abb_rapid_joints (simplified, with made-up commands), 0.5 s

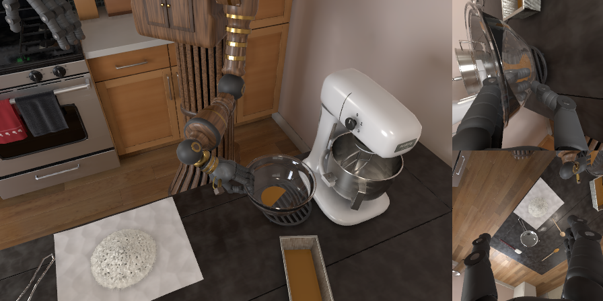R joints 111 -22 7 8 -116 -66, 667 22 672, 0 0 -100, 0 100 0, 126, tips 0 -75 145, 23 74 147, 0 74 147, -23 74 147. L joints 13 1 80 -49 -104 99, 473 420 132, -22 74 -63, 19 -61 -77, 0, tips 0 12 144, 23 -7 146, 0 -5 146, -23 -6 145. Torso joints 926. Camera 1125 613 961, -66 -27 -70, -38 93 0
T_ROB_R: MoveAbsJ [110.8,-21.6,6.5,8.3,-115.8,-66.1], v10, fine, tool0;
T_ROB_R: g_MoveTo 126.1;
T_ROB_R: Set_thumb [0.0,-75.3,145.1];
T_ROB_R: Set_index [23.0,73.6,146.7];
T_ROB_R: Set_middle [0.0,73.6,146.7];
T_ROB_R: Set_ring [-23.0,73.6,146.7];
T_ROB_L: MoveAbsJ [12.9,1.2,79.8,-48.8,-104.2,99.0], v10, fine, tool0;
T_ROB_L: g_MoveTo 0.0;
T_ROB_L: Set_thumb [0.0,12.3,143.8];
T_ROB_L: Set_index [23.0,-7.0,146.0];
T_ROB_L: Set_middle [0.0,-4.7,145.6];
T_ROB_L: Set_ring [-23.0,-6.1,144.9];
Set_torso [925.7];

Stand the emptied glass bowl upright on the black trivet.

T_ROB_R: MoveAbsJ [112.8,-21.5,2.8,9.0,-113.9,-66.4], v30, fine, tool0;
T_ROB_L: MoveAbsJ [9.6,0.8,80.6,-48.4,-104.2,101.6], v80, fine, tool0;
T_ROB_L: Set_thumb [0.0,-12.2,131.3];
T_ROB_L: Set_index [23.0,11.0,136.0];
T_ROB_L: Set_middle [0.0,4.1,141.4];
T_ROB_L: Set_ring [-23.0,12.7,133.5];
